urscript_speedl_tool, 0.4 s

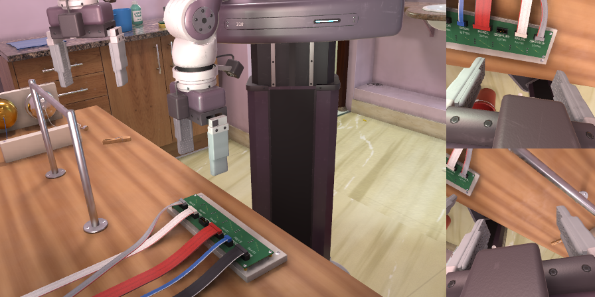R -238 183 722, 0 100 0, -98 0 17, 94. L -56 306 643, -2 100 0, -57 -1 82, 94. Camera 431, -3 42 91, 100 6 0

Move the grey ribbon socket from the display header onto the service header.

speedl(in_tool([0.000, 0.000, 0.000, 0.00, 0.00, 0.00]), a=5) # right
rq_move(0) # right
speedl(in_tool([-0.002, 0.000, -0.001, 0.00, 0.00, 0.00]), a=5) # left
rq_move(1) # left
